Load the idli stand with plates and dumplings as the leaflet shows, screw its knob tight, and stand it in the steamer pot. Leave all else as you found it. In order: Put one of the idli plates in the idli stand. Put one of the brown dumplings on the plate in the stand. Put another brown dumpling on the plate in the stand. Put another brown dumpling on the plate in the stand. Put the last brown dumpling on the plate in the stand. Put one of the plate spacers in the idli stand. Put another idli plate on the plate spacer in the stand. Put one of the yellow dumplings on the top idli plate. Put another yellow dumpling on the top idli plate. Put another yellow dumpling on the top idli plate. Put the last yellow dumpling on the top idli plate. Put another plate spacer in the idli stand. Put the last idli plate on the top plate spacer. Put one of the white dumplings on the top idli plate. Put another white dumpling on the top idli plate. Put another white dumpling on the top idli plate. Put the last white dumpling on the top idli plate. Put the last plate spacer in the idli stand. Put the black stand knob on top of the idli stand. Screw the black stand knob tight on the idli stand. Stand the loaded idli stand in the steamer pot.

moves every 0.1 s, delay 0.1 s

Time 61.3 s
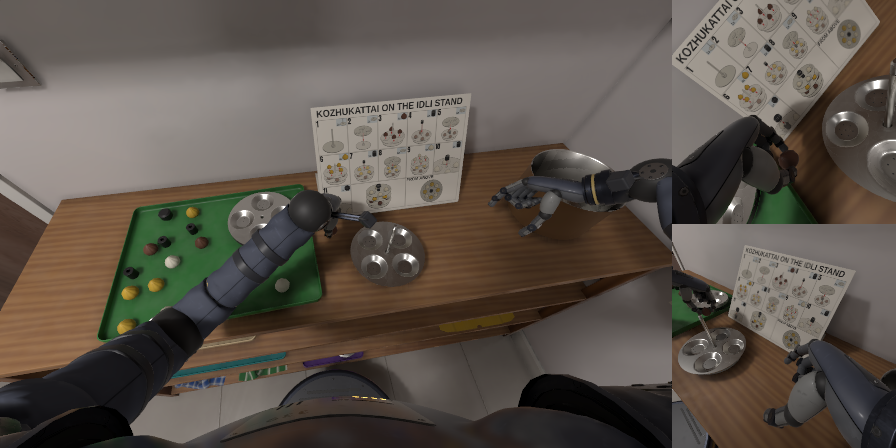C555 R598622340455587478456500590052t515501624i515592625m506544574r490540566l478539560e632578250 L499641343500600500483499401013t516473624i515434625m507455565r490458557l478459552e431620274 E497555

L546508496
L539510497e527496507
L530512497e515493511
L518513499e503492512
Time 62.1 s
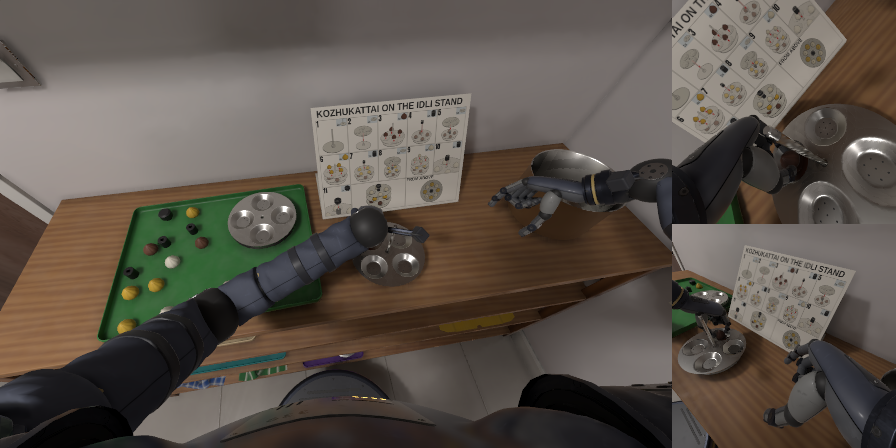C555 R598622340455587478456500590052t515501624i515592625m506544574r490540566l478539560e632578250 L522650342500600500483500401011t515472624i515435625m507455565r490458557l478459552e447616281 E497555

hold
hold
L499499500t500497500i500503500
L499497500t500499500i500501500
L500495499t500502500i500499500
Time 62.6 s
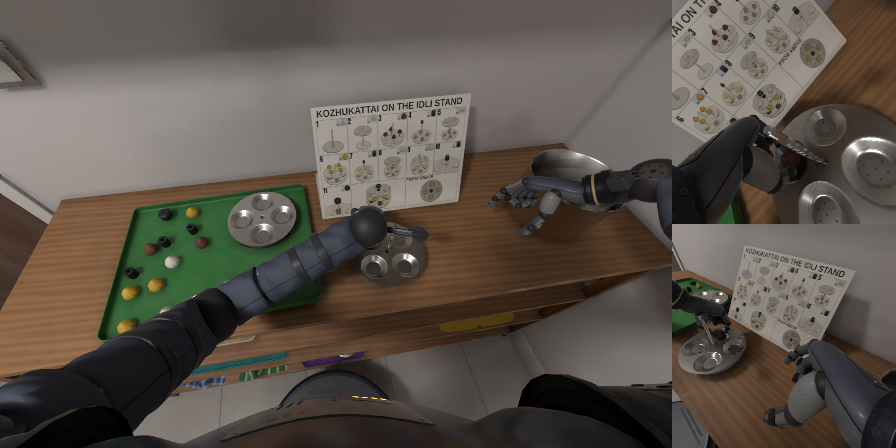C555 R598622340455587478456500590052t515501624i515592625m506544574r490540566l478539560e632578250 L522649342500600500483500401012t515472624i515435625m507455565r490458557l478459552e446616281 E497555

L500492499t500503500i500497500
L500487500t500504500i500496500
L497484500t500508500i500492500m500501502r500500502l500500502
L483489499t500509500i500491500m500501505r500500503
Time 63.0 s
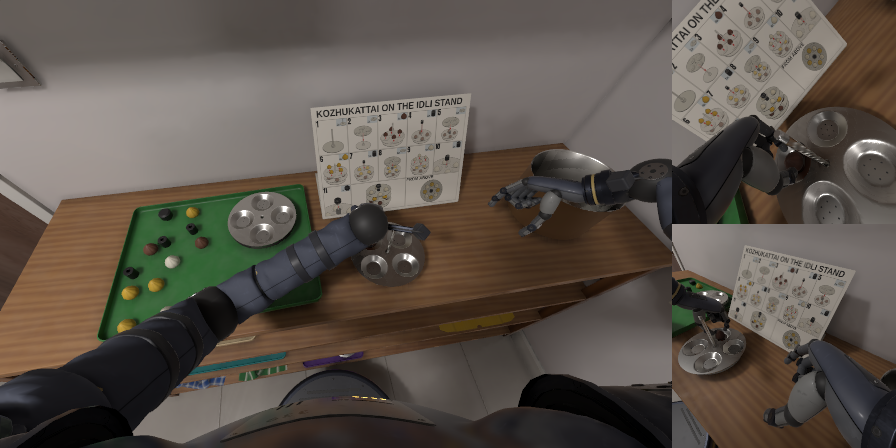C555 R598622340455587478456500590052t515501624i515592625m506544574r490540566l478539560e632578250 L522646342500600500483500401016t515475624i515432625m507455565r490458557l478459552e446615282 E497555

L467496499500499500500t500507500i500492500m500501507r500500504l501503503
L455500499t500504500m500500506r500502506l501502503
L450500499499499500500m499500504r500502504l501501503e458502491
L448499498499498500500r500502503e457499490
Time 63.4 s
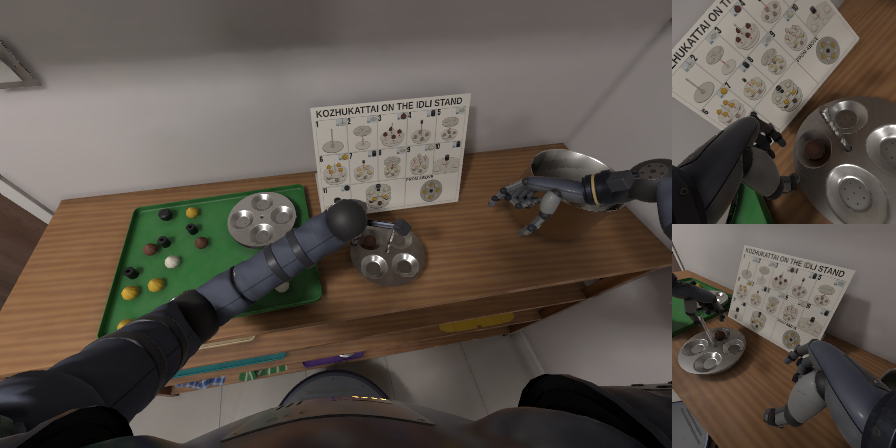C555 R598622340455587478456500590052t515501624i515592625m506544574r490540566l478539560e632578250 L507643342501600501484501401030t515484624i515422625m507456572r490459563l479462556e431616279 E497555

L448499498500498501500m500500501r500500502l500500502e457498487
L448499498500498501500m500500501e458496485
L448499499500498500500
L448499499500498500500l500500501
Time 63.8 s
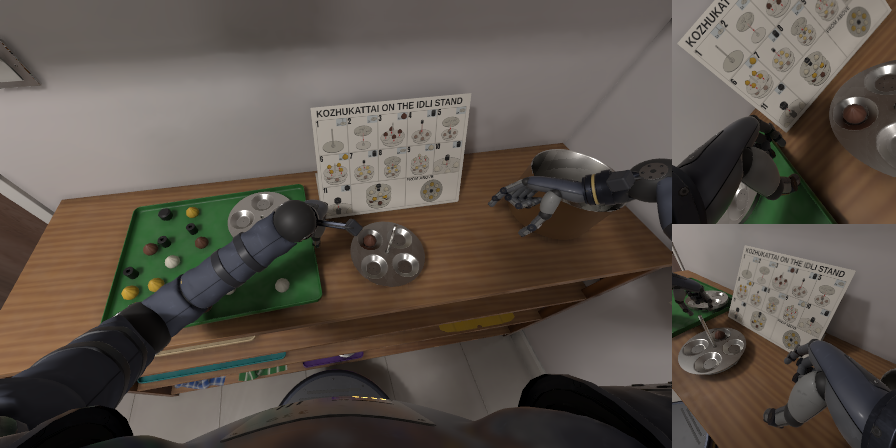C555 R598622340455587478456500590052t515501624i515592625m506544574r490540566l478539560e632578250 L486642341500600500487500401030t515485624i515422625m506456574r490460566l479461558e417615274 E497555

L448499498
L449499498500498500500
L449500498500498500500
L448499499499498500500e463481479
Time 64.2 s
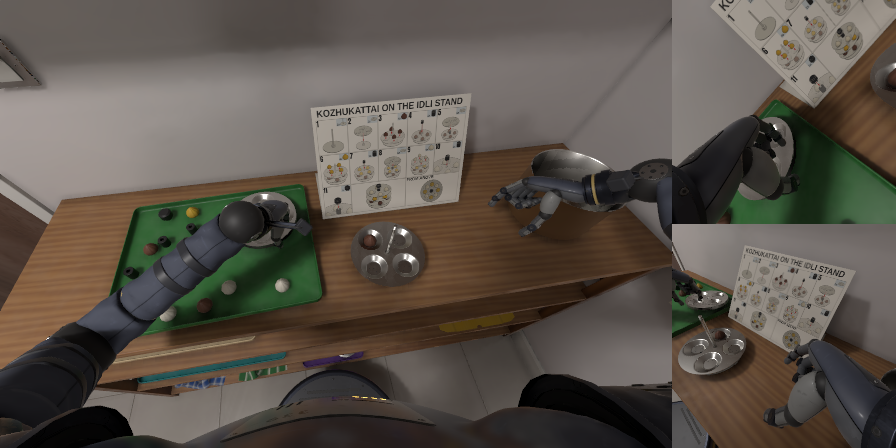C555 R598622340455587478456500590052t515501624i515592625m506544574r490540566l478539560e632578250 L461642340500600501490501401030t515485624i515422625m506456574r490459566l479461559e395610262 E497555

L448499499499498500500e464478479
L448500499500498500500e467477478
L448500498500498500500
L448500498500498500500
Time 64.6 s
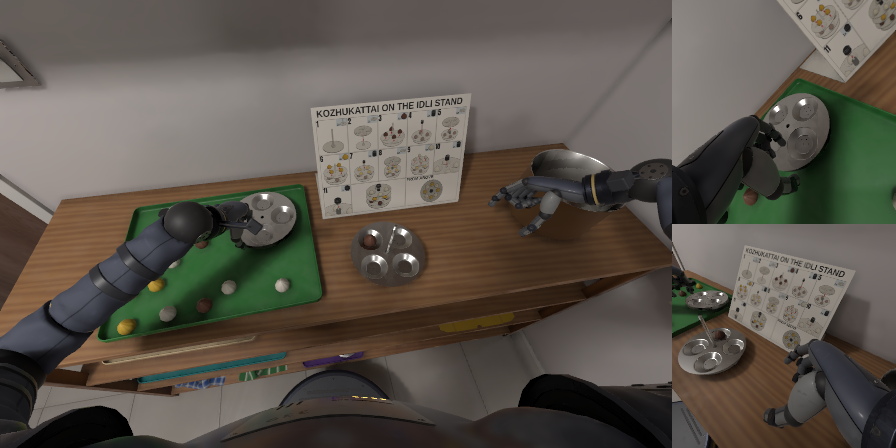C555 R598622340455587478456500590052t515501624i515592625m506544574r490540566l478539560e632578250 L440642339500600500492500400030t515485624i515422625m506456574r490459566l479461559e384602255 E497555

L448500498500498500500
L448501498500498500500
L448501499500498500500
L448501499500498500500
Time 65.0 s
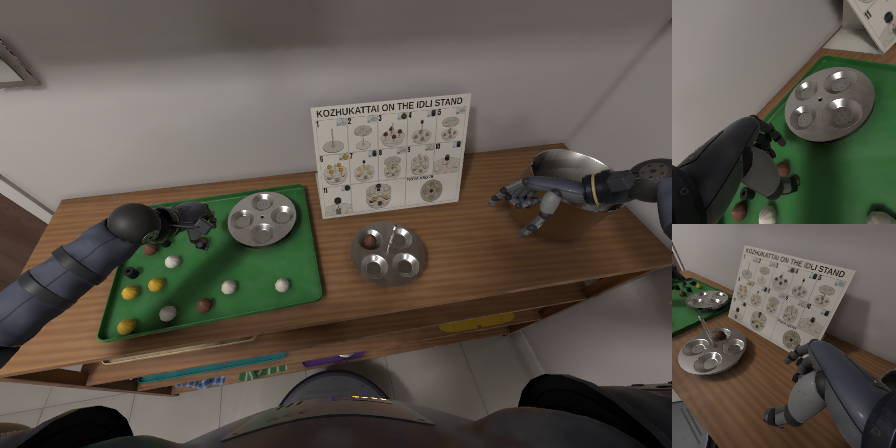C555 R598622340455587478456500590052t515501624i515592625m506544574r490540566l478539560e632578250 L417642339500600500495500400030t515485624i515422625m506456574r490459566l479461559e373591246 E497555

L448502498500498500500
L450503498500498501500
L453503498
L458504499500499500500
